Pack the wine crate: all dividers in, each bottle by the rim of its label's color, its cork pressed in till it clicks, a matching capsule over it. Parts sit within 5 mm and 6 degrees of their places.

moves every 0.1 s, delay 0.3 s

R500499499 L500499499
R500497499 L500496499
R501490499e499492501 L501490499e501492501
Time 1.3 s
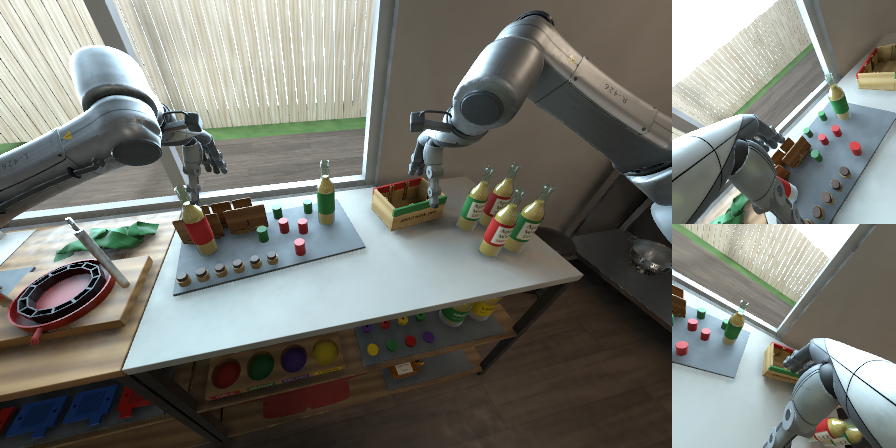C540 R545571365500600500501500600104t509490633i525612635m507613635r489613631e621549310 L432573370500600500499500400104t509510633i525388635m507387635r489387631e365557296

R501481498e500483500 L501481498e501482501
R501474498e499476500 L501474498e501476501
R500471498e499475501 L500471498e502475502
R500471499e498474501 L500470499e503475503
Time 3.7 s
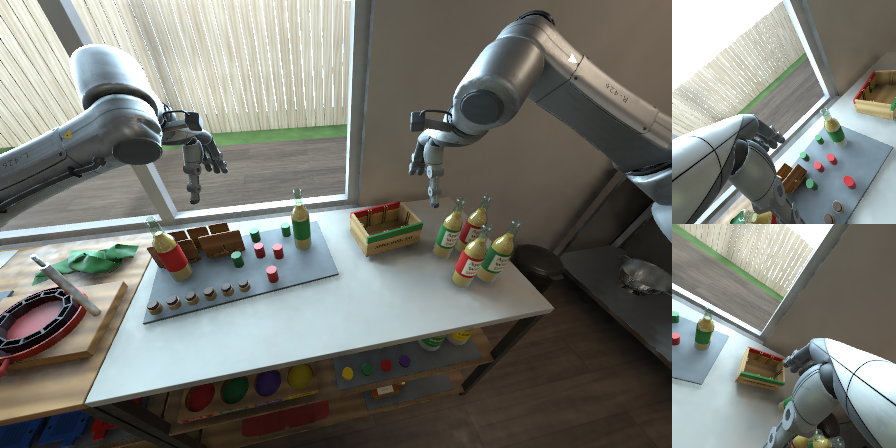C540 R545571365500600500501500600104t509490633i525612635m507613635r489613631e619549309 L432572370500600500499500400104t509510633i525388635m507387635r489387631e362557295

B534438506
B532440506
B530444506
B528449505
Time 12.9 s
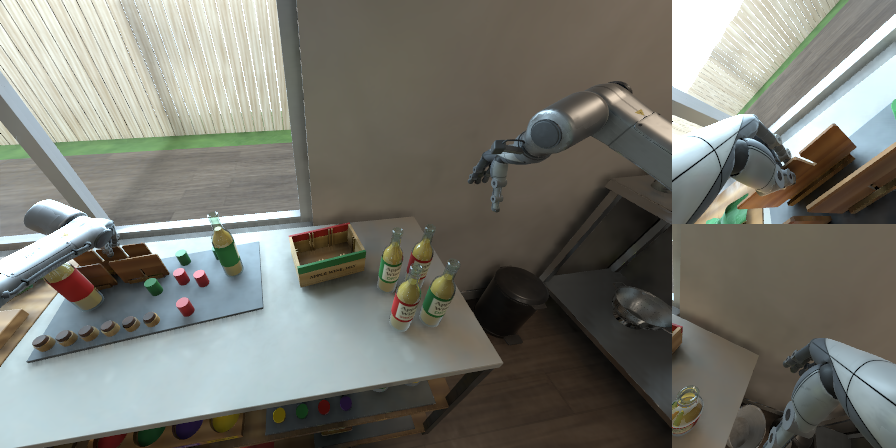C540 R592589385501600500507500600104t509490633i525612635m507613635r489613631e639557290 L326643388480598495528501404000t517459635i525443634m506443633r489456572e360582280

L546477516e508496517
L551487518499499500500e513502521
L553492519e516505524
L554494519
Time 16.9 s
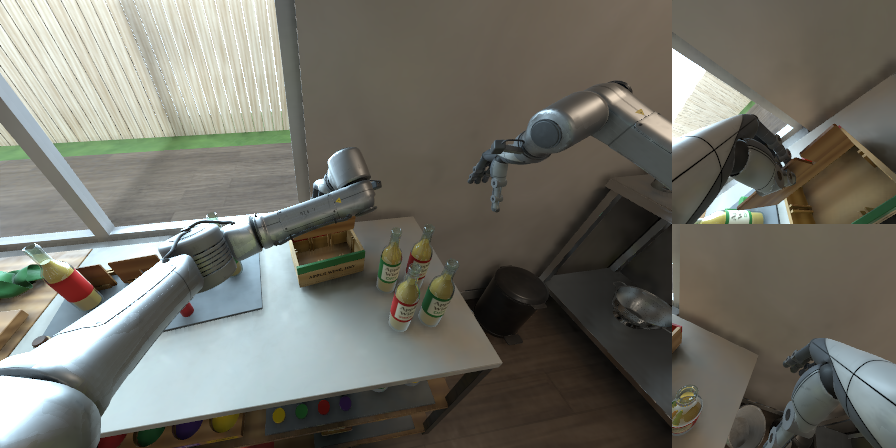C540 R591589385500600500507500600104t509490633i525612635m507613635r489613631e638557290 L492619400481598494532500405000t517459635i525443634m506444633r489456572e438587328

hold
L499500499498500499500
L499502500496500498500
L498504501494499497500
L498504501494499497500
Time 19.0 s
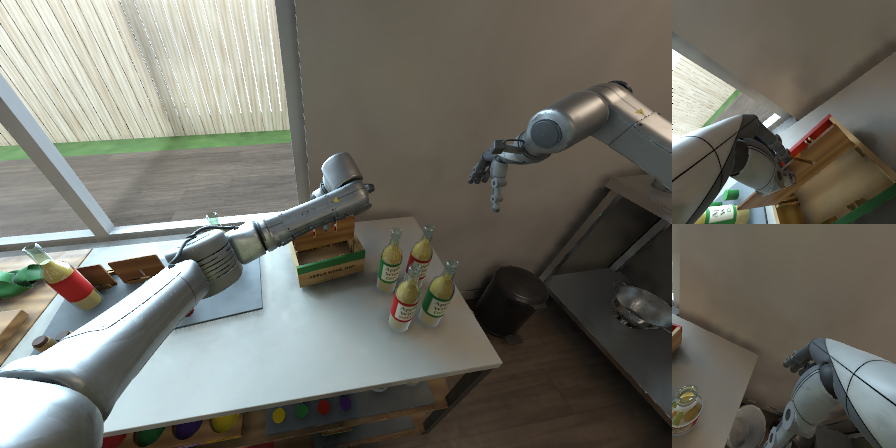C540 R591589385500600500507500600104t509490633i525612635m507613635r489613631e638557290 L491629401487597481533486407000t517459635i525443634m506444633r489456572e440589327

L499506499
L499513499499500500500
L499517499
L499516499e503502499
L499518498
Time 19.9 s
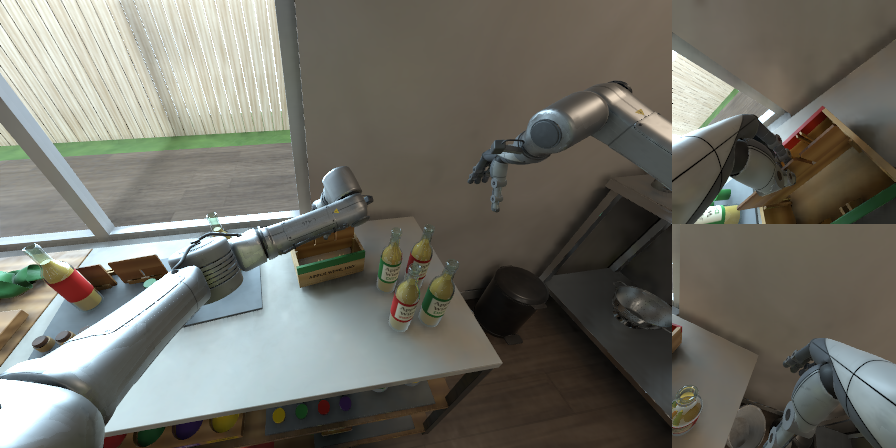C540 R591589385500600500507500600104t509490633i525612635m507613635r489613631e638557290 L491639401486597480533485407000t517459635i525443634m506444633r489456572e440592326

L499513499
L499506499
hold
L499500498
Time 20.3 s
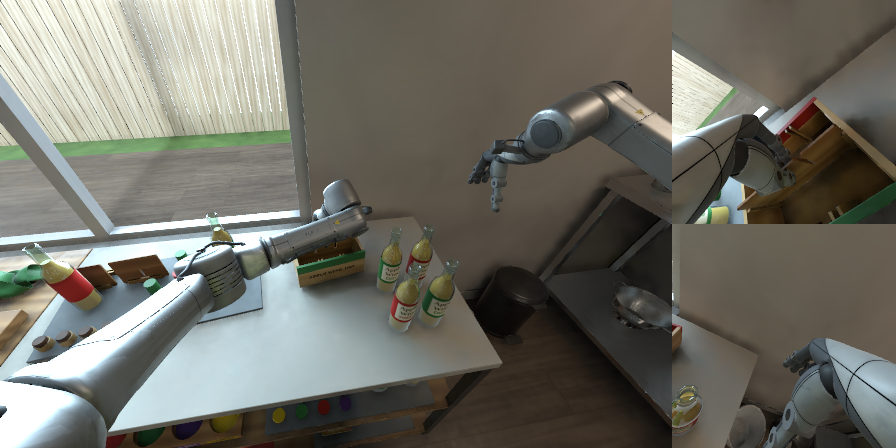C540 R591589385500600500507500600104t509490633i525612635m507613635r489613631e638557290 L491648401487597480533485407000t517459635i525443634m506444633r489456572e442596324

hold
Lt501495498i499502499m500502499
Lt500498500i500501500m500501500
L499499499t500499500i500499500m500499500
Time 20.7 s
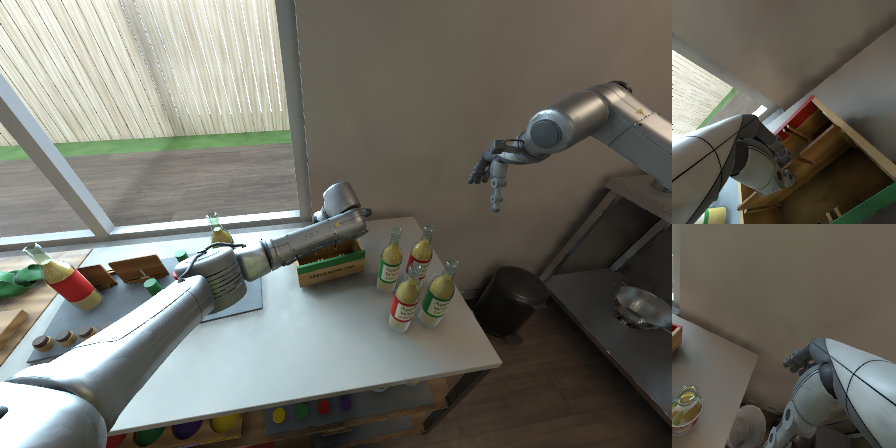C540 R591589385500600500507500600104t509490633i525612635m507613635r489613631e638557290 L491649401487597480533486407000t517460635i525444634m506444633r489456572e442597324

Lt500499500
Lt500500499i500499500m500499500
Li500499500m500499500
Lt500502499i500497500m500497500
Lt499507499i500492500m500492501
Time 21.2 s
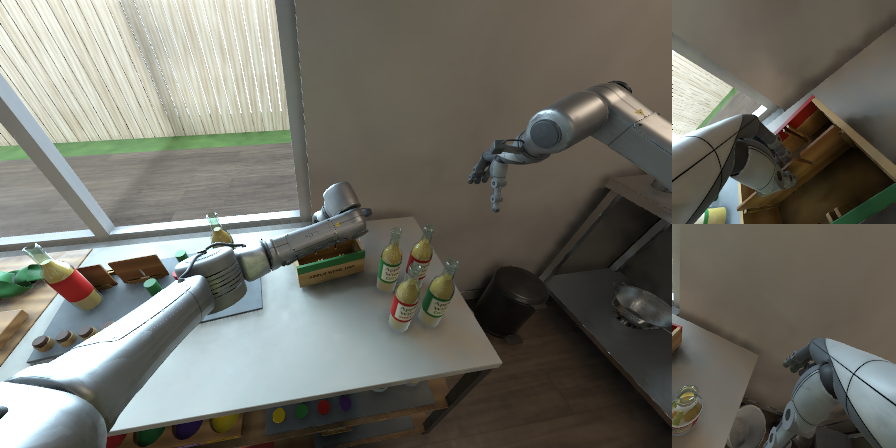C540 R591589385500600500507500600104t509490633i525612635m507613635r489613631e638557290 L491649401487597480533485407003t516462636i525442634m506443633r489456572e442597323

Li501491501m500491502
Lt499504500m501493502
R500499498 L498497498t500499500
R505499492500501500500 L498488498t500501500i500497500m501496500
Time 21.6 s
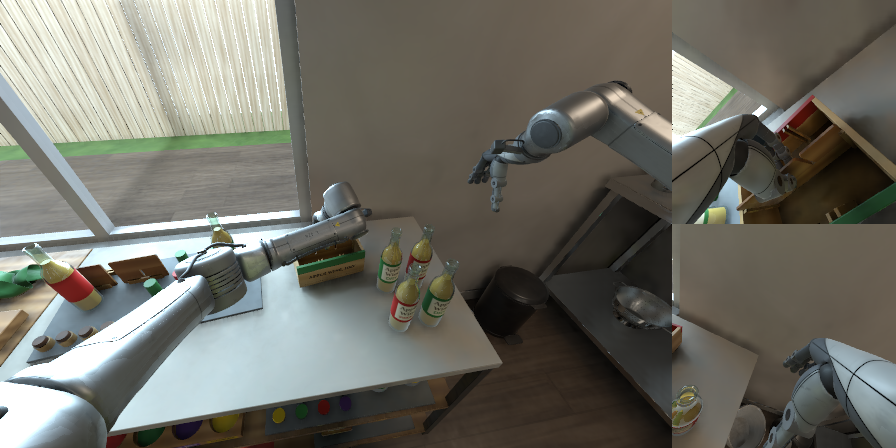C540 R591589385500600500507500600104t509490633i525612635m507613635r489613631e638557290 L491649401487597480533485407013t516466634i525437634m506437634r489456572e442597323

R511499485500503500500 L499479498i500497500m500497500
R519499476500505501500 L498469498
R526499469500507501500 L494466494501500499500
R529498466500507500500 L480472484e472497500
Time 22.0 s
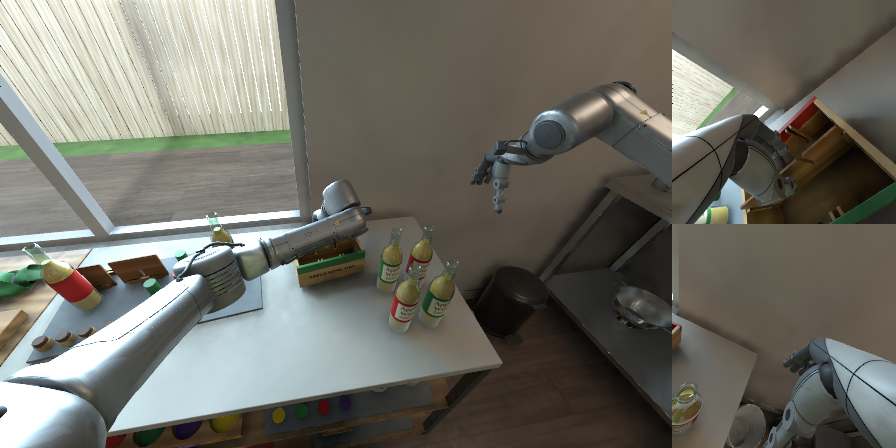C540 R592589384500600500507500600104t509490633i525612635m507613635r489613631e639557288 L491647400487597480533485407020t516467634i526432635m507432635r489456572e441596323

R527499467499507500500 L465482473501501499500
R520498475499505500500 L453492466501501499500
R514499483499504500500 L450497464501500498500
R507499491 L451500463501500498500
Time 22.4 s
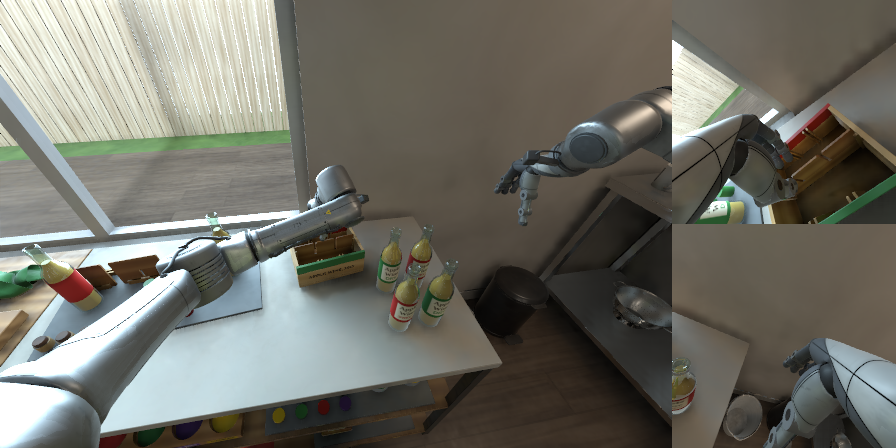C540 R603589372500600501517499599104t509490633i525612635m507613635r489613631e645553276 L486634397487598482533487406024t515469634i526430635m507430635r489456572e434594325

L453499464e450512474
L452499463500501500500e450508472
L451499463500501499500e451506469
R499499498 L450500463501500499500e451505465
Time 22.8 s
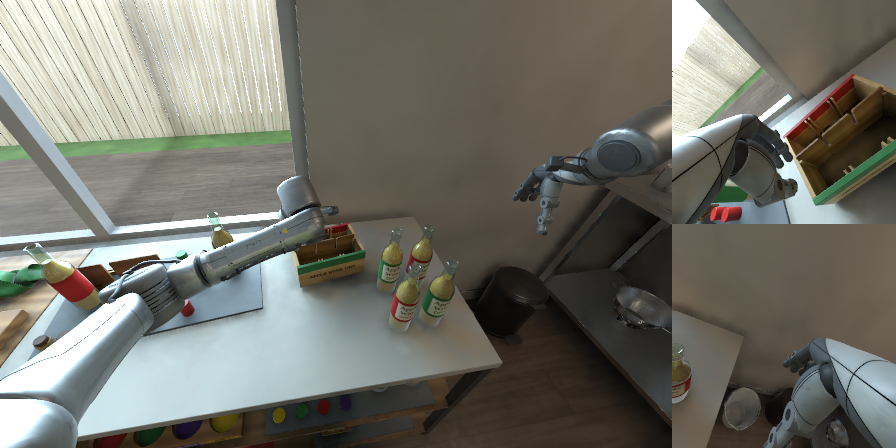C540 R609589366499600500522500598104t509490633i525612635m507613635r489613631e650549267 L467633383490598486531489406024t515469634i526430635m507430635r489456572e413601316

L449500464501500499500
L448500468501500499500
L446499473501500499500
L443499478501501499500
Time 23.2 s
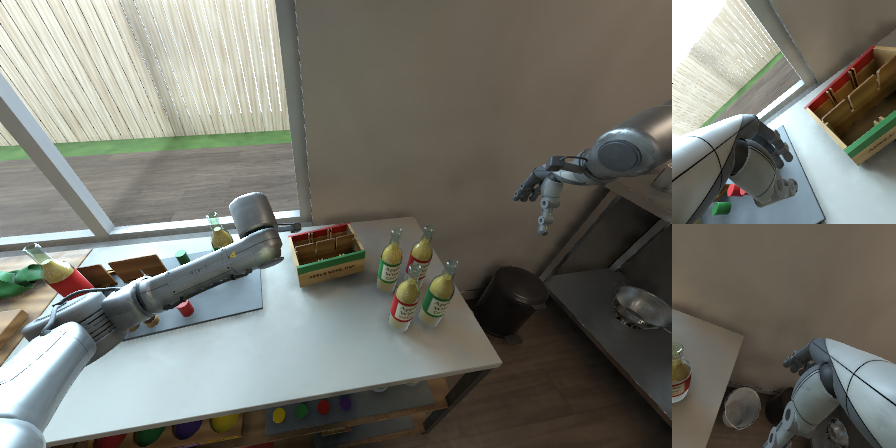C540 R610589366499600500521500598104t509490633i525612635m507613635r489613631e650549267 L448632368491599488530491405024t515469634i526430635m507430635r489456572e391604303

L442499483501501499500e457482456
L441499488501500499500e460477457
L441499494502500498500
L441498500
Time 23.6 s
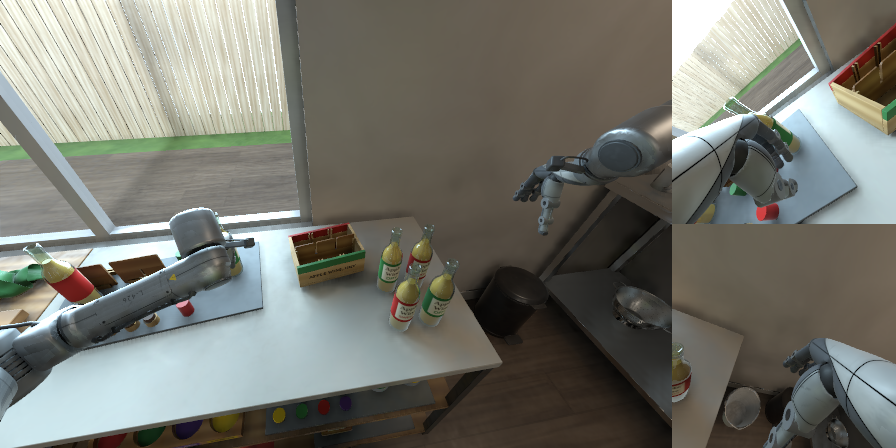C540 R610589366499600500521500598104t509490633i525612635m507613635r489613631e650549267 L426632358493599491529493405024t515469634i526430635m507430635r489456572e373603285

L441498505502501499500
L442498511502501499500
L443499514502500499500
L444499517503500499500
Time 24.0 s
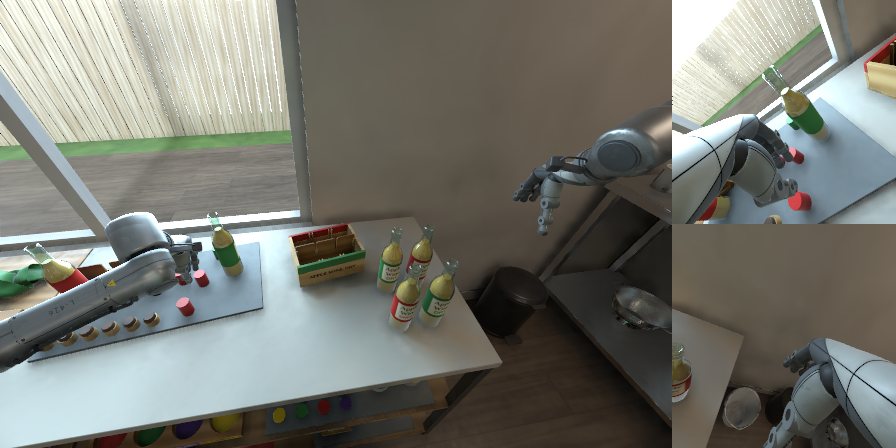C540 R610589366499600500521500598104t509490633i525612635m507613635r489613631e650549267 L402632357495600492529494404024t515469634i526430635m507430635r489456572e358593268

L445498519503500499500
L445498519503500499500
L445498519
L444499519502500499500
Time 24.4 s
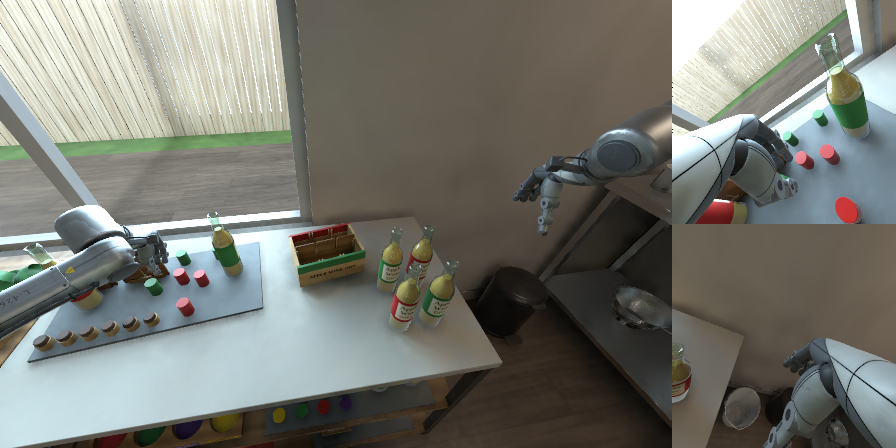C540 R610589366499600500521500598104t509490633i525612635m507613635r489613631e650549267 L379632364497600495527496404024t515469634i526430635m507430635r489456572e352585260

L445499520503501499500
L447502519
L454506516503500500500
L469512511
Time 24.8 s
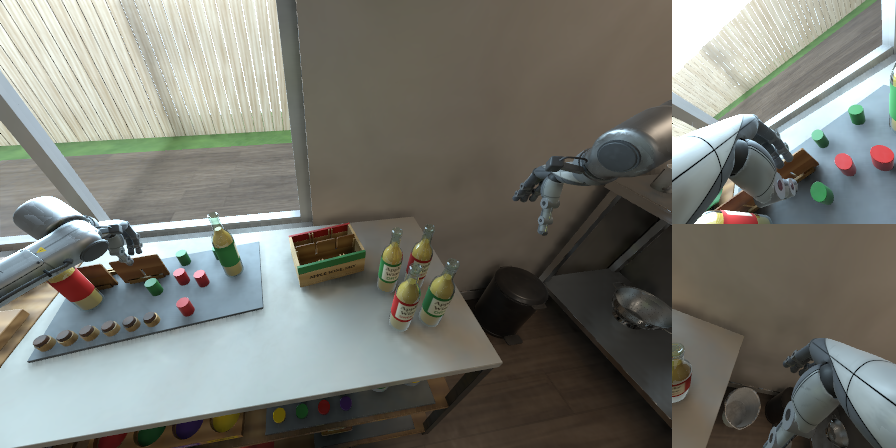C540 R610589366499600500522500598104t509490633i525612635m507613635r489613631e650549267 L356631372499600497527497404024t515469634i526430635m507430635r489456572e351581260

L485517505
L497513501
L500505499
L501500499500500500500
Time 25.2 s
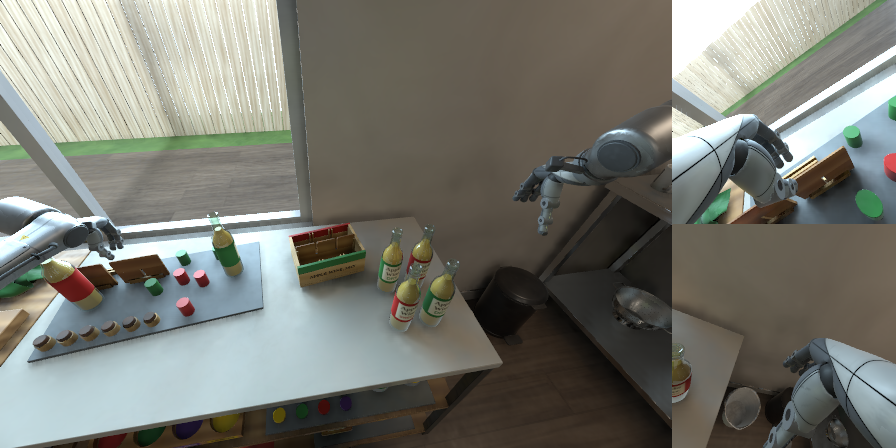C540 R610589366500600500522500598104t509490633i525612635m507613635r489613631e650549267 L340634378500600500526500404024t515469634i526430635m507430635r489456572e353581265

Le501499503
hold
L501499499
hold
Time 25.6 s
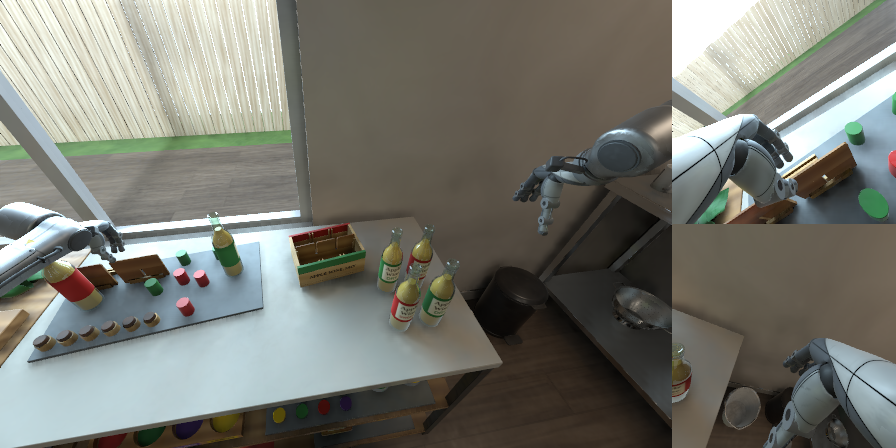C540 R610589366500600500522500598104t509490633i525612635m507613635r489613631e650549267 L339637379500600500526500404024t515469634i526430635m507430635r489456572e353583266

hold
L502499499
hold
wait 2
L501505498
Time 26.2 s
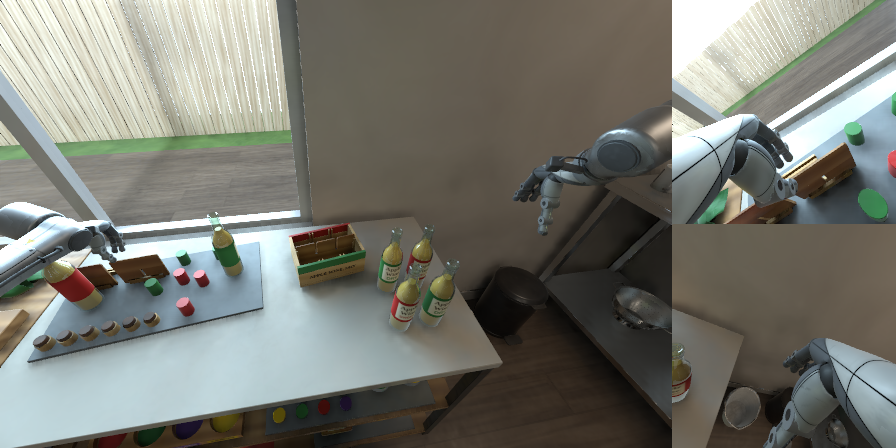C540 R610589366500600500522500598104t509490633i525612635m507613635r489613631e650549267 L339637379500600500526500404024t515469634i526430635m507430635r489456572e353583266

L501512498
L500518499
L500519500
L500518499
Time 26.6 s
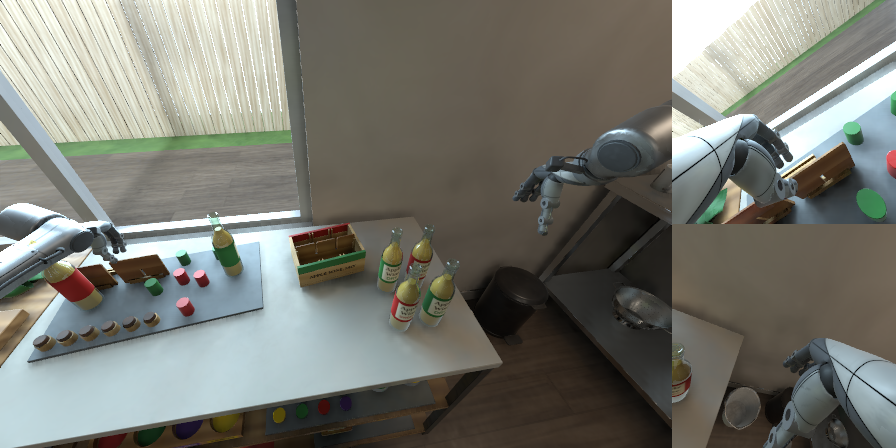C540 R610589366500600500522500598104t509490633i525612635m507613635r489613631e650549267 L340639378500600500526500404024t515469634i526430635m507430635r489456572e353583266

L501515499
L501508498
L500502498
hold
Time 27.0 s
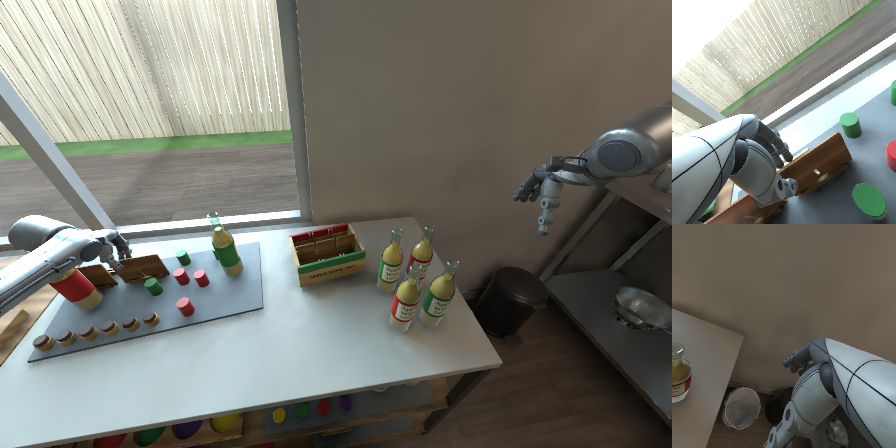C540 R610589366500600500522500598104t509490633i525612635m507613635r489613631e650549267 L340647379500600500526500404024t515469634i526430635m507430635r489456572e355587266

hold
Lt501491500i499506500m500507500
Lt502486499i500506500m500508499
Lt502486499i500506500m500509499
Li499508499m499509497
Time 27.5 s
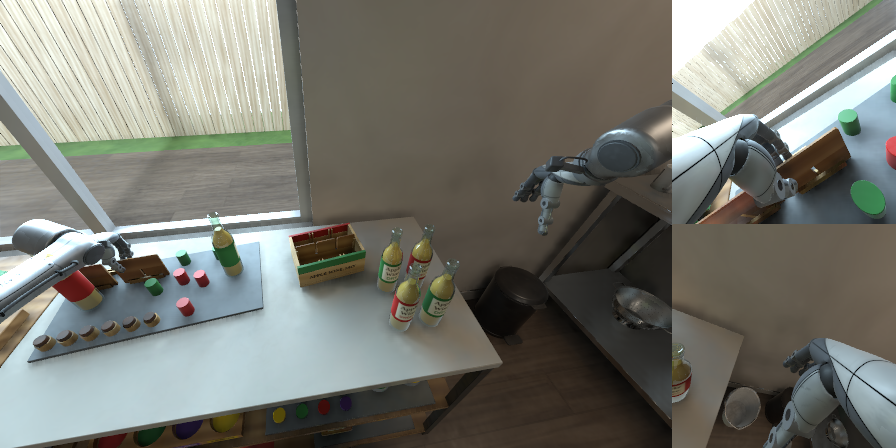C540 R610589366500600500522500598104t509490633i525612635m507613635r489613631e650549267 L340648379500600500526500404024t515469634i526430635m507430635r489456572e356589266

Lt501496499i499508498m499509497
Lt501494498i498509497m499510496
Lt502490496i498510496m500510495
Lt503485495i498510497m500511494
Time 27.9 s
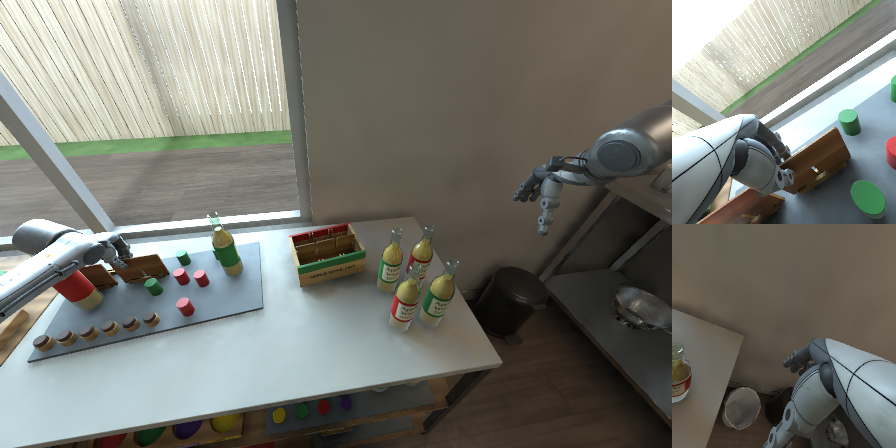C540 R610589366500600500522500598104t509490633i525612635m507613635r489613631e650549267 L340648379500600500526500404003t517457634i525437635m507438634r489456572e356589266

Lt504480493i499510496m500511493
Lt505476491i499510496m499511493
Lt505475490i498512494m499511493
hold
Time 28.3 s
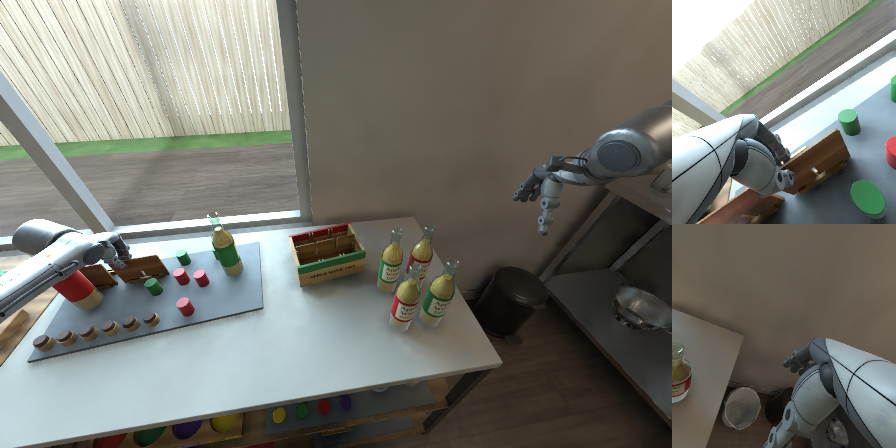C540 R610589366500600500522500598104t509490633i525612635m507613635r489613631e650549267 L340648378500600500526500404000t517459634i524442634m507443633r489456572e356589266

L500497499
L500489499
L501478499
L502466498500504500500
L506458498500508500500
L515452495500512500500
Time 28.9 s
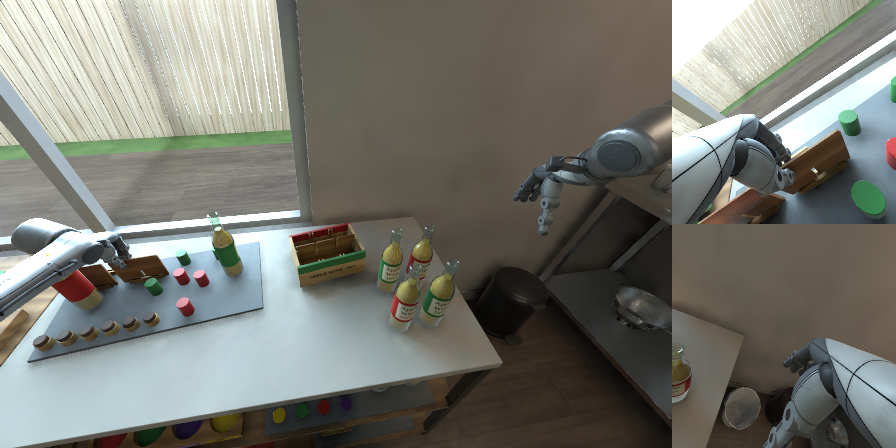C540 R610589366500600500522500598104t509490633i525612635m507613635r489613631e650549267 L340647378500600500526500404000t517458634i525443634m507442633r489456572e355588266

L528453491500515500500
L540463487500516500500e491474490
L549475484500516499500
L554486482499514499500
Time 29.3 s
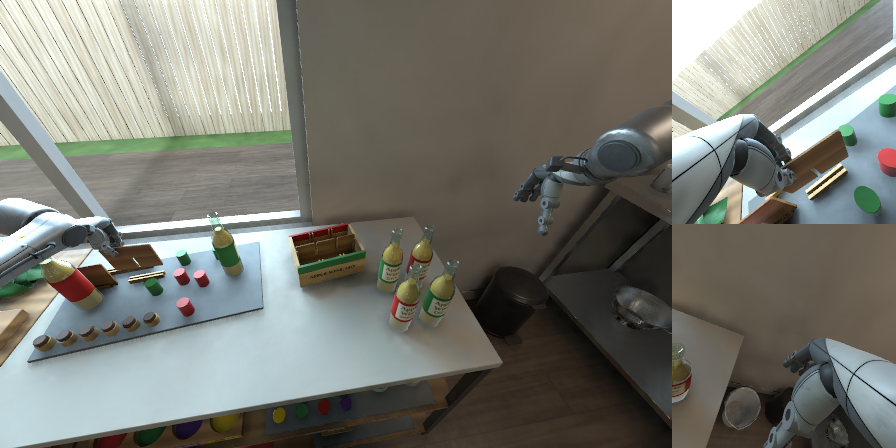C540 R610589366500600500522500598104t509490633i525612635m507613635r489613631e650549267 L342632378500600500517500401000t517458634i525443634m507443633r489456572e352579264

L556493482499513499500
L557495482500513499500
L557496482500513499500
L557495482499513499500
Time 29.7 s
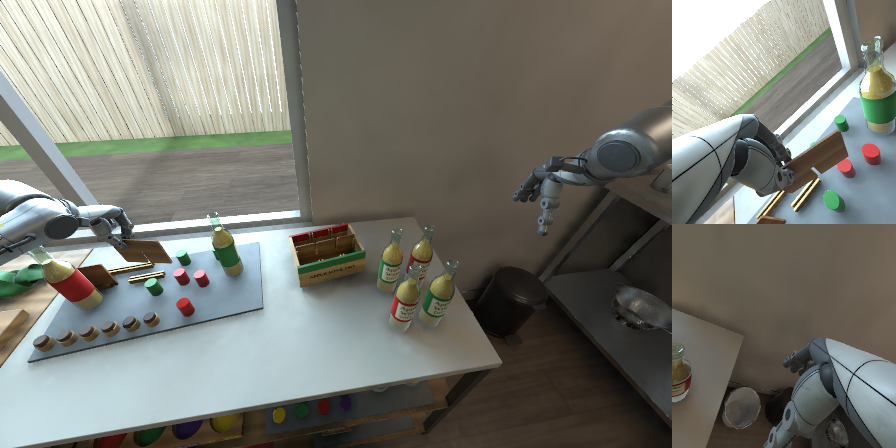C540 R610589366500600500522500598104t509490633i525612635m507613635r489613631e650549267 L358621373499600501498501400000t517458634i525443634m507443633r489456572e348571259

L558496482499513499500
L558495484500514499500
L558495487500514499500
L559495491499514499500
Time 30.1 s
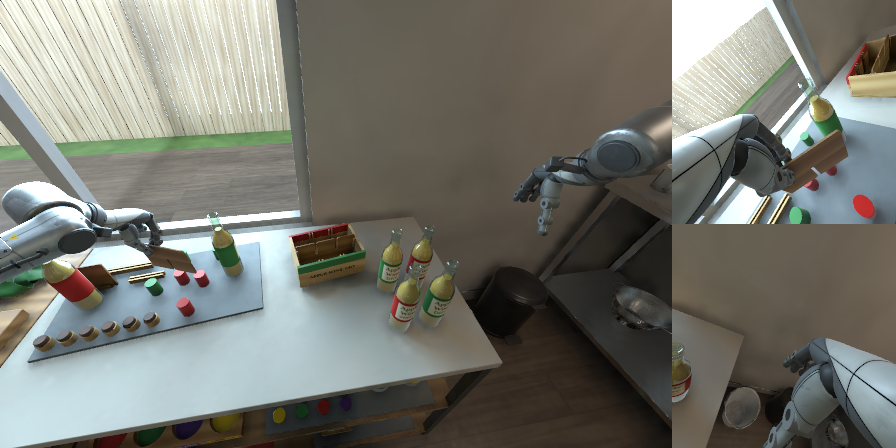C540 R610589366500600500522500598104t509490633i525612635m507613635r489613631e650549267 L384619366499600500478500402000t517458634i525443634m507443633r489456572e348570257

L559495496499514499500
L559495502499514499500
L558495507500515499500
L558494512500515499500
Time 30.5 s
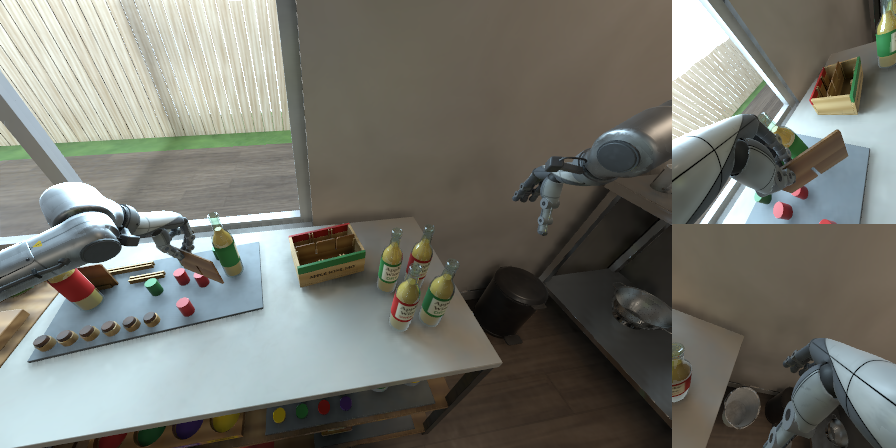C540 R610589366500600500522500598104t509490633i525612635m507613635r489613631e650549268 L404617361499600501462500408000t517458634i525443634m507443633r489456572e350574263

L556494516500514499500
L553494522500514499500
L551495526500514499500
L548495530500513499500
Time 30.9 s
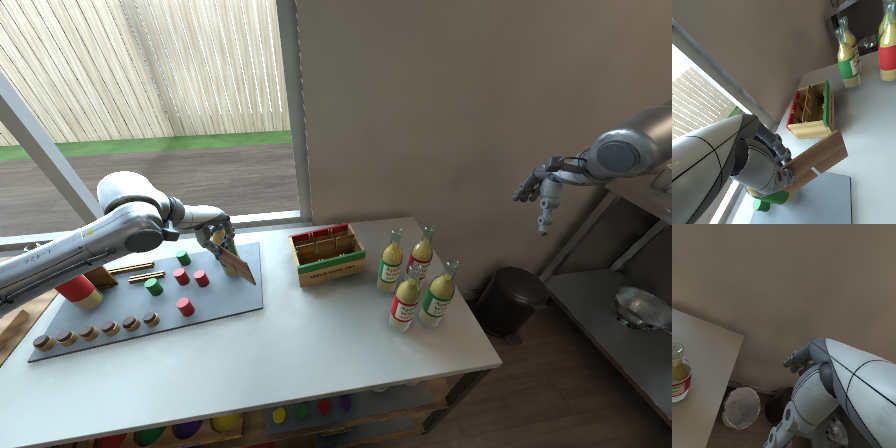C540 R610589366500600500522500598104t509490633i525612635m507613635r489613631e650549267 L431616363499600500442499419000t517458634i525443634m507443633r489456572e358581279

L546494533501512499500
L545494535501512499500
L544495536501512500500
L544495536501512500500
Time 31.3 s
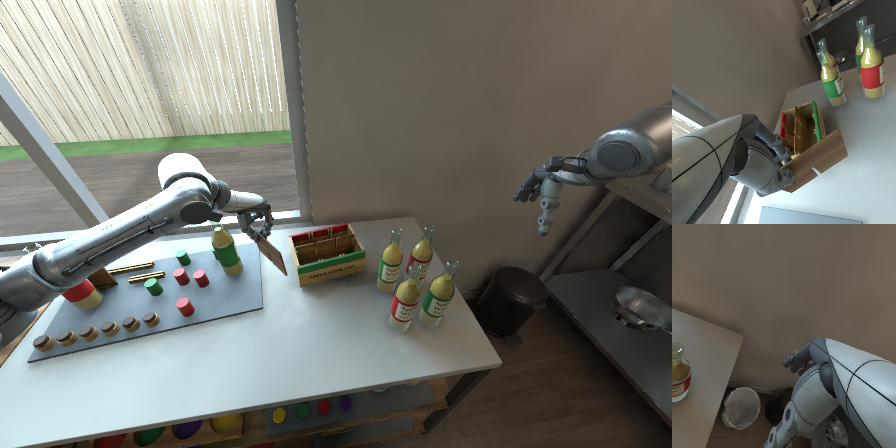C540 R610589366500600500522500598104t509490633i525612635m507613635r489613631e650549267 L453614374500600499427499432000t517458634i525443634m507443633r489456572e372584298

L544494536501513499500
L544495536501513499500
L543495536502512499500
L541498534502512499500
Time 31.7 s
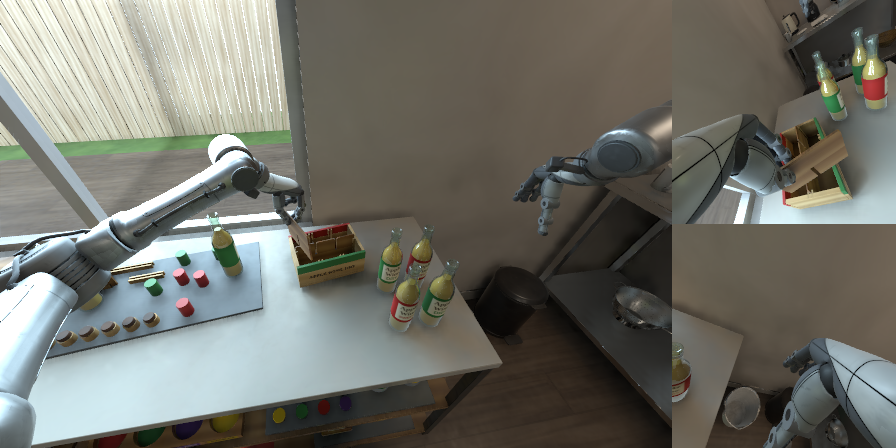C540 R610589366500600500522500598104t509490633i525612635m507613635r489613631e650549267 L471612389499600499416499446000t517458634i525443634m507443633r489456572e391582315

L537502531501511499500
L524510520501507500500
L511516510
L500513502
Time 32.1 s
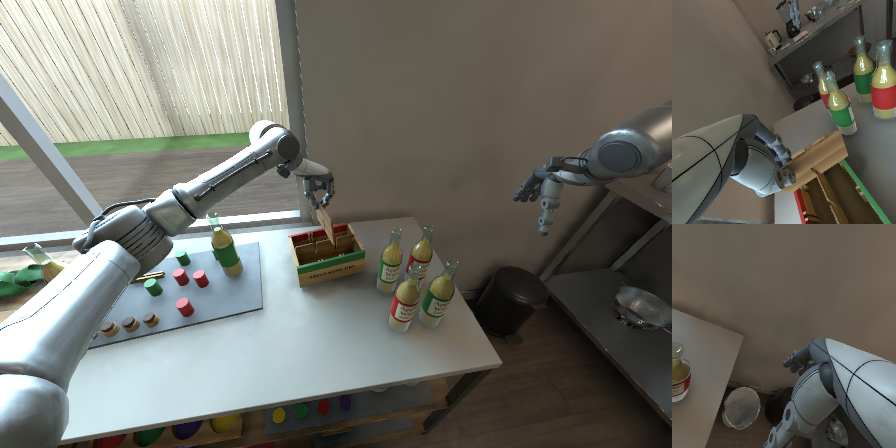C540 R610589366500600500522500598104t509490633i525612635m507613635r489613631e650549267 L490611404500600499407499463000t517458634i525443634m507443633r489456572e414576328

L497505500
hold
hold
hold
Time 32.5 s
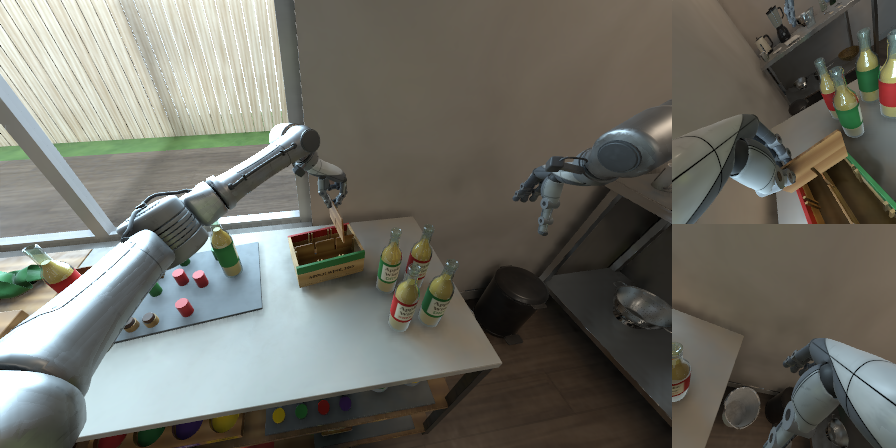C540 R609589366499600500522500598104t509490633i525612635m507613635r489613631e649549266 L497616410499600499405499469000t517458634i525443634m507443633r489456572e426574331

hold
L498499498
L497499498
hold
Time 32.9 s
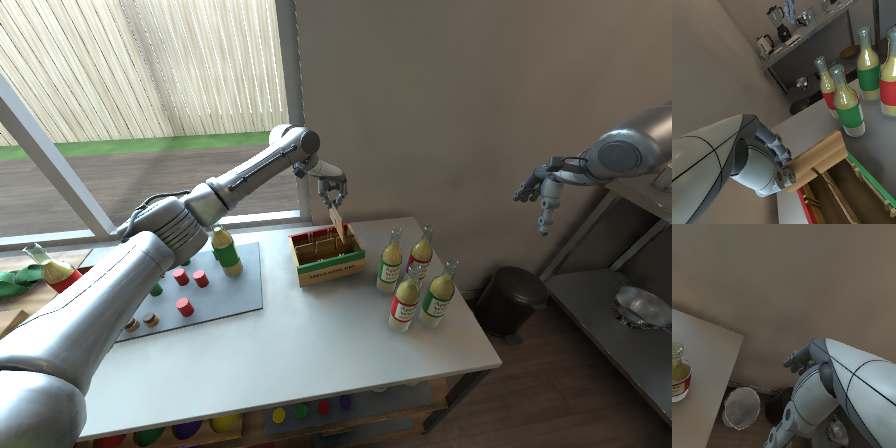C540 R609589366499600500522500598104t509490633i525612635m507613635r489613631e650549267 L497616410500600500405500469000t517458634i525443634m507443633r489456572e426575331

hold
hold
L500501499499500502500
L500504499497500503500
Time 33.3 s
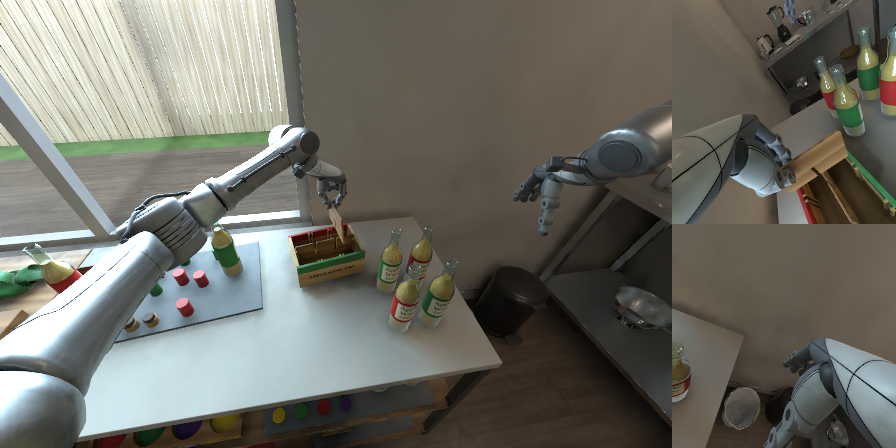C540 R609589366499600500522500598104t509490633i525612635m507613635r489613631e650549267 L496616410500600500405500469000t517458634i525443634m507443633r489456572e426575331

L501506499496500505500
L501507499496500506500
L501508499
L500510499
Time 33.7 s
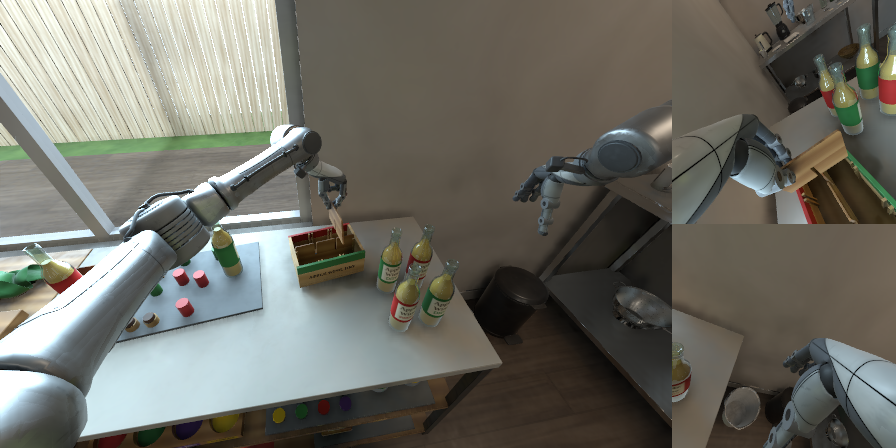C540 R609589366499600500522500598104t509490633i525612635m507613635r489613631e650549267 L497617410498600499405498469000t517458634i525443634m507443633r489456572e428574331

L498507499500500501500
L498502498
hold
hold
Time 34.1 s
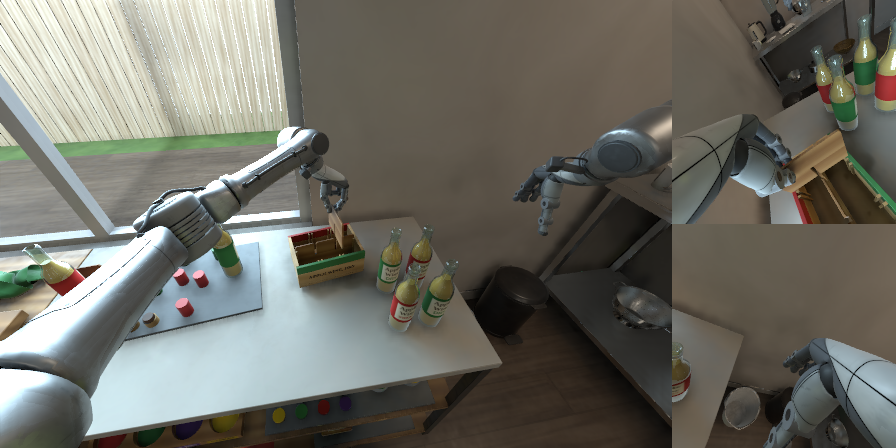C540 R609589366499600500522500598104t509490633i525612635m507613635r489613631e649549267 L497621410492599494405490469000t517458634i525443634m507443633r489456572e432573332

hold
hold
L499502498
L499506498
L499509498
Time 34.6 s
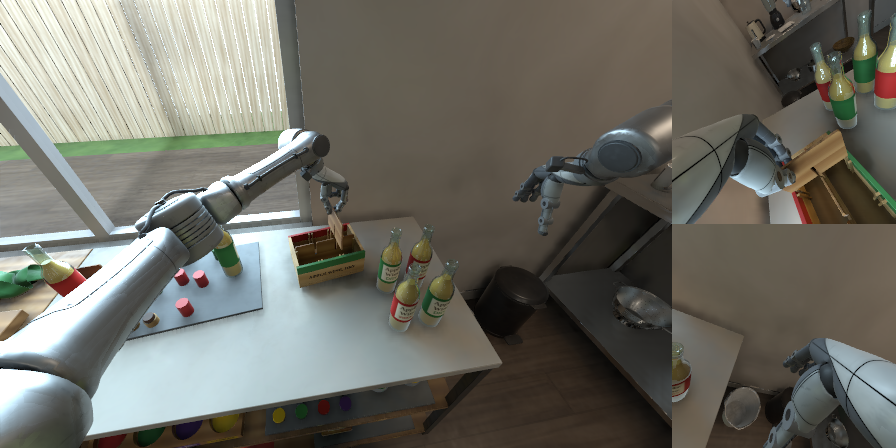C540 R609589366499600500521500598104t509490633i525612635m507613635r489613631e650549267 L497622410491599494405490469000t517458634i525443634m507443633r489456572e433573332

L499509498
L499509498
L499508499
L499508499
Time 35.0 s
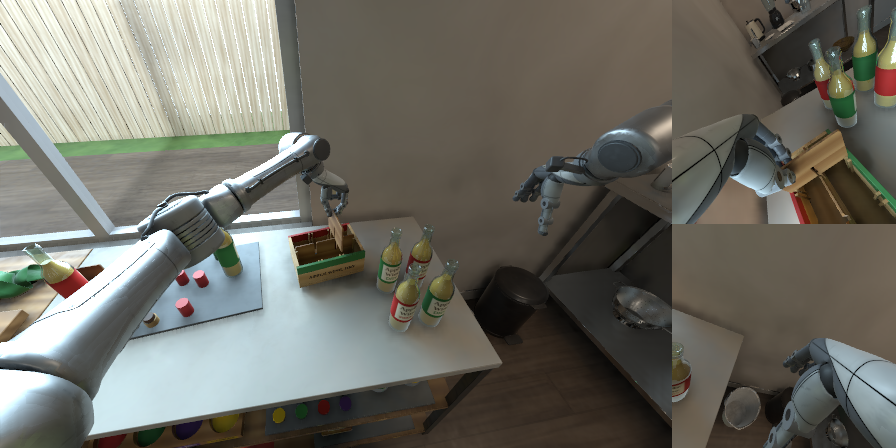C540 R609589366499600500522500598104t509490633i525612635m507613635r489613631e650549267 L497625410491599494405490469000t517458634i525443634m507443633r489456572e434575332

L499507498
L499504498
hold
hold
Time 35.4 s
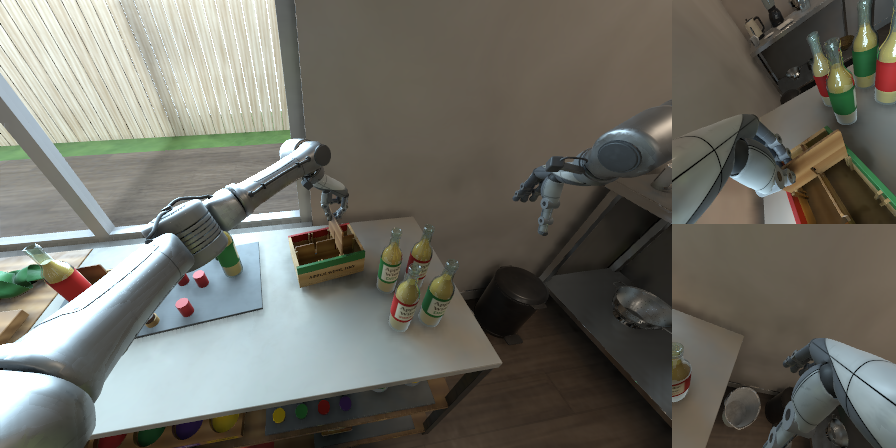C540 R609589366499600500522500598104t509490633i525612635m507613635r489613631e650549267 L497629410491599494405490469000t517458634i525443634m507443633r489456572e435576331

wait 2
L498506498
L498513498
L499517498
L499517498
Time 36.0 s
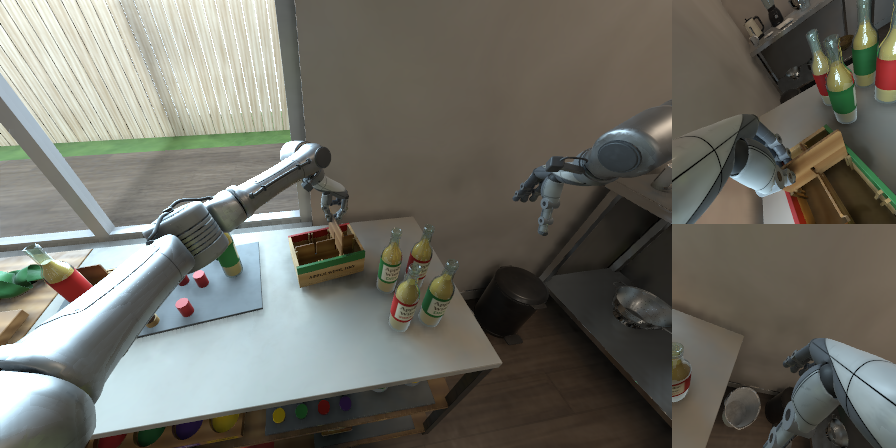C540 R609589366499600500522500598104t509490633i525612635m507613635r489613631e650549267 L497630410491599494405490469000t517458634i525443634m507443633r489456572e435577331

L499518498
L499519498
L499521498
L499522497
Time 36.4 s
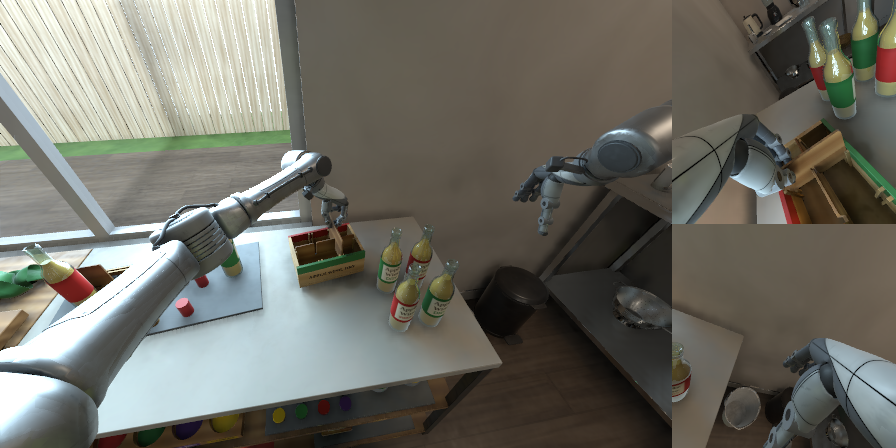C540 R609589366499600500522500598104t509490633i525612635m507613635r489613631e650549267 L497637410491599494405490469000t517458634i525443634m507443633r489456572e436580330

L499518498
L499512498
L499505498
hold
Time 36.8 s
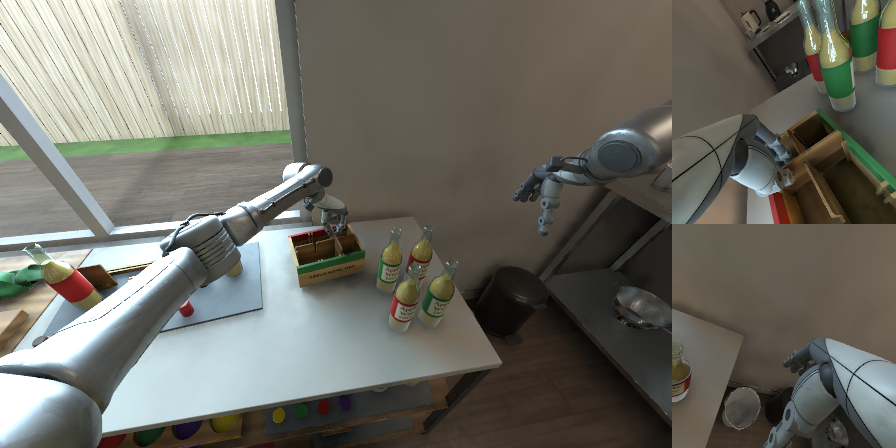C540 R609589366499600500522500598104t509490633i525612635m507613635r489613631e650549267 L497647410491599494405490469000t517458634i525443634m507443633r489456572e439583329

hold
hold
Lt501496499i499503499m499503499
L498499498t500499500i500501500m500501500
